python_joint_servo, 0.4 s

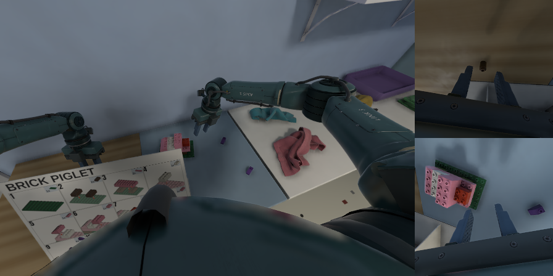R joints 75 29 -92 73 -90 64 18, 549 -112 871, 5 28 -96, 41 -88 -24, 40. L joints 82 31 -121 52 110 -78 4, 502 324 817, -33 6 -94, -23 -97 2, 40. Torso joints 442. Base. Head -15 50. Camera 104 -20 1365, 62 -17 -77, -26 -97 0
right.servo_j([1.303, 0.510, -1.608, 1.275, -1.565, 1.115, 0.311])
right.gripper.move(0.040)
left.servo_j([1.423, 0.542, -2.106, 0.911, 1.915, -1.355, 0.066])
left.gripper.move(0.040)
torso.move(0.442)
base.move(0.000, 0.000, 0.000)
head.move(-0.264, 0.873)

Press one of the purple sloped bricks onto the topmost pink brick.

right.servo_j([1.313, 0.541, -1.635, 1.279, -1.593, 1.152, 0.589])
head.move(-0.261, 0.870)
